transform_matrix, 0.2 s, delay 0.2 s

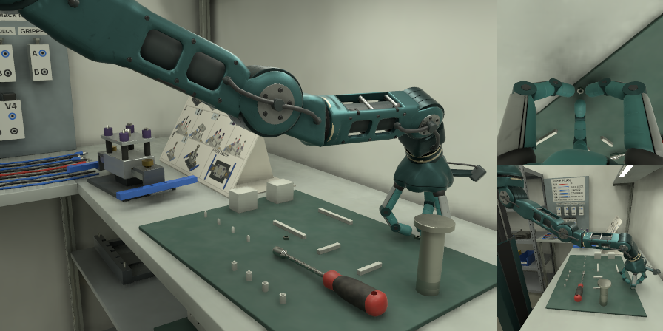R 700 -76 14, 0 0 -100, -93 -37 0, 20, tips 0 -18 136, 16 9 136, -16 9 137. Base. Camera 12 -610 361, 51 82 -26, 85 -52 0
matrix: 0.370 -0.929 -0.004 0.700 -0.929 -0.370 -0.002 -0.076 0.000 0.005 -1.000 0.014; gripper: 0.020; thumb: 0.000 -0.018 0.136; index: 0.016 0.009 0.136; middle: -0.016 0.009 0.137
base: 0.000 0.000 0.000

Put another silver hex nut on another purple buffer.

matrix: 0.370 -0.929 0.000 0.700 -0.929 -0.370 0.005 -0.076 -0.005 -0.002 -1.000 0.004; middle: -0.016 0.010 0.137
